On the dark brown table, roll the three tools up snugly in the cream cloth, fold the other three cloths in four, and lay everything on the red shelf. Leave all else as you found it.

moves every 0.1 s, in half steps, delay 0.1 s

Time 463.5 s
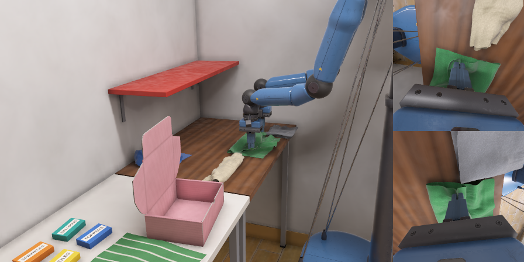C518 R578647703501600499591499458002e652570684 L557648647502600499409502542002e614570596

R508478494497500493500 L501480497497500495500
R510482493497500493500 L499486498497500495500
R512490492497500493500 L499492498497500493500
R518498492497500493500 L505500496496500491500
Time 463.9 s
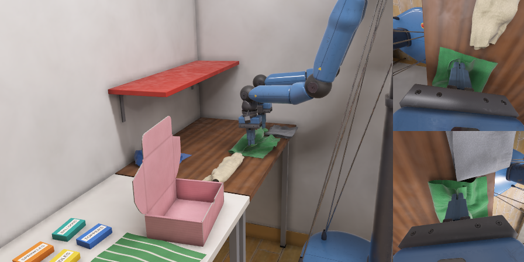C518 R579643702505600498591494458002e652570684 L557645647505600498409506542002e613570597

R522502490496500491500 L509506496496500491500
R525506488496500491500 L511508495496500491500
R525508488496500491500 L513510494496500491500
R524510489496500491500 L513514494496500491500
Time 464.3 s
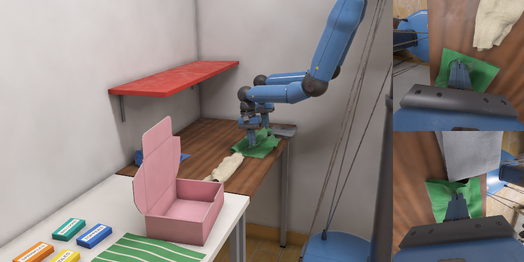C518 R585644700512599494590486458002e653570684 L559646646513599494410514542002e610568599

R520510491497500493500 L513514494497500493500
R518514492497500495500 L511514495497500495500
R518518492497500495500 L511514495498500496500
R516522492 L511514495498500496500
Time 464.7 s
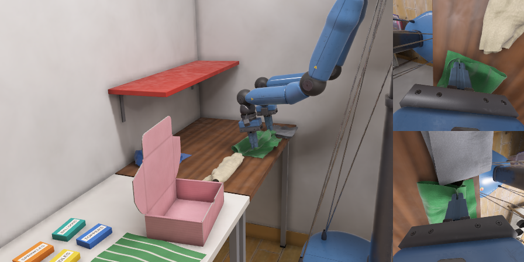C518 R589647698518598492589481459002e654570683 L561649644518598492411520541002e609568600

R515522493498500496500 L509516496498500496500
R509520496499500498500 L505516497
R504518498502500504500 L502516499502500504500
R500518500504500509500 L500516500504500509500
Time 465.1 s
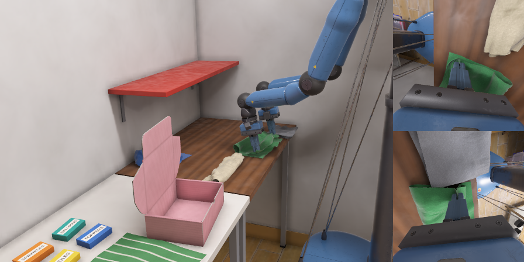C518 R591651697520598491589479459002e654570683 L563652644520598491411522541002e608568600

R498518501506500513500 L498514501506500513500
R498514501507500515500 L498512501507500515500
R498510501506500513500 L498510501506500513500
R498508501504500509500 L498508501504500509500
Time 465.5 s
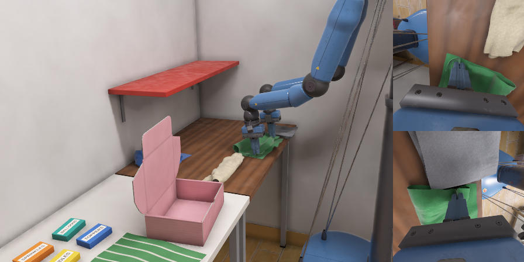C518 R591655697511599495590488458002e658571682 L562656644512599495410513542002e612569597

R498504501503500505511 L500506500503500505511
R504502498502500504500 L504504498502500504500
R507502497502500504526 L507504497502500504526
R511500495 L513504494
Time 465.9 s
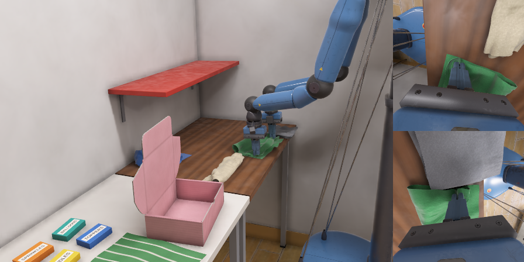C518 R591656697506600497591493458005e661572681 L562657644506600497409507542002e615570595

R515498493501500502523 L515498493500500500527
R516498492500500500500 L515496493
R513498494500500500505 L515498493500500500505
R511498495 L511498495
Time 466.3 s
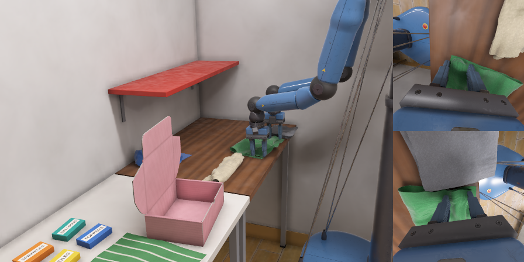C518 R594656695505600498591495458047e666573680 L566657642505600497409506542047e618571592

R505496497 L505494497
R502488499 L502488499
R502480499 L502482499
R500472500 L500474500
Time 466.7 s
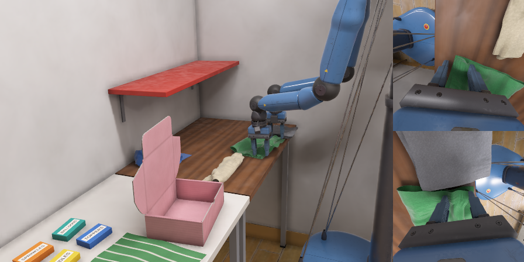C518 R596654695505600498591495458047e668573680 L567655642505600498409506542047e620572591

R500468500 L499466498
R500464500 L499462498
R502464499 L500466500
R500478500 L500480500
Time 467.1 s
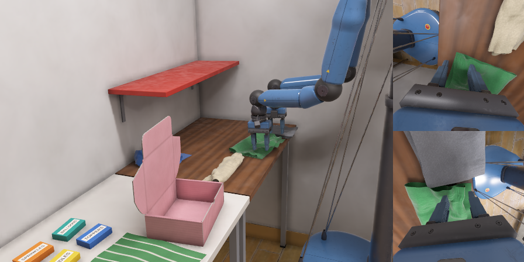C518 R595648695505600498591495458047e669573679 L567649642505600498409506542047e621572590

hold
L500498500
hold
hold
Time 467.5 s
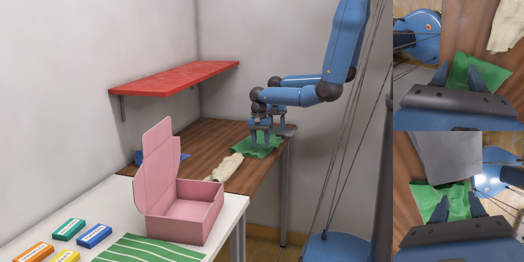C518 R595645695505600498591495458047e670573679 L567646642505600498409506542047e621572590

hold
L503500501
R503500501 B501501499
R503500503 L503500503 B501503499
R504500505 L506500504 B501504499
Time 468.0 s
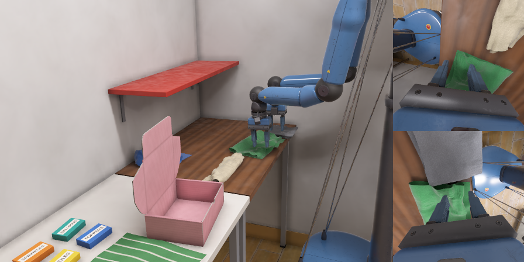C518 R596645695505600498591495458047e670573679 L567646642505600497409506542047e621572590

R506498504500498500500 L508500503 B502505498
R509498505 L511500504500498500500 B503506497
R509500509 L511500506 B503508497
R510500511 L511500508 B504509497
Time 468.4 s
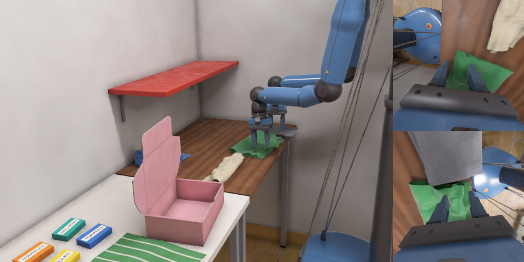C518 R596645695505600498591495458047e670573677 L567646642505600497409506542047e620572588

R511500510500498500500 L513500509500498500500 B504510497
R513500509 L516500510 B504510496
R514500511500498500500 L516500510500498500500 B505511495
R515498513 L519498511 B506512495
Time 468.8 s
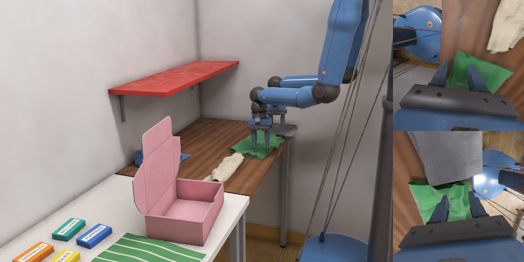C518 R596645695505600497591495458047e669573674 L567646642505600497409506542047e617572585

R516500515500498500500 L520498513500498500500 B506513495
R516500514 L519500511 B505514495
R516500514502498499500 L519500511502498499500 B506514495
R516500514502498499500 L522500513 B506514495
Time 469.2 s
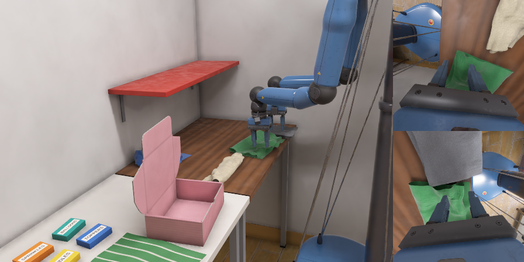C518 R596645695505600497591495458047e667573669 L567646642505600497409506542047e613572582

R517500516500496500500 L522500513500498500500 B506515494
R518500518 L522500513 B506515494
R519500515500498500500 L523500513500496500500 B507515494
R519500515 L523500513 B507515494
